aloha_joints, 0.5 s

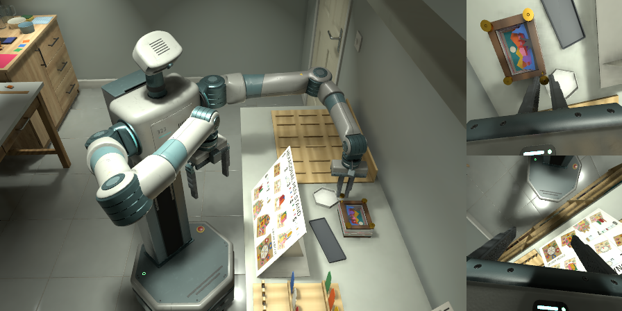R joints 113 22 -83 132 -64 87 -69, 359 -45 336, 0 0 -100, 0 100 0, 128. L joints 90 59 -102 94 89 -78 164, 610 429 97, 0 0 -100, -78 -63 0, 21. Torso joints 742. Base. Camera 1036 -586 1227, -54 52 -67, 71 71 -3
[1.568, 1.029, -1.779, 1.641, 1.551, -1.360, 2.865, 0.16, 1.965, 0.388, -1.446, 2.308, -1.119, 1.525, -1.209, 1.00, 0.742, 0.000, 0.000, 0.000]

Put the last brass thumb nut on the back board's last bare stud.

[1.561, 1.005, -1.775, 1.622, 1.551, -1.357, 2.869, 0.13, 1.965, 0.388, -1.446, 2.308, -1.118, 1.525, -1.209, 1.00, 0.742, 0.000, 0.000, 0.000]
